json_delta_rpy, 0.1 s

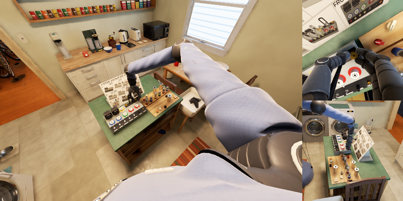R 886 -66 929, 1 -1 -100, -18 -98 1, 12, tips 0 -17 176, 15 18 178, -15 17 178. Base. Head -17 49. Camera 150 -12 1736, 62 -20 -76, -29 -96 1

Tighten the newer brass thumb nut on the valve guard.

{"arm": {"rotation": {"roll": 0.0, "pitch": 0.0, "yaw": -8.3}, "grip": 0.00}}
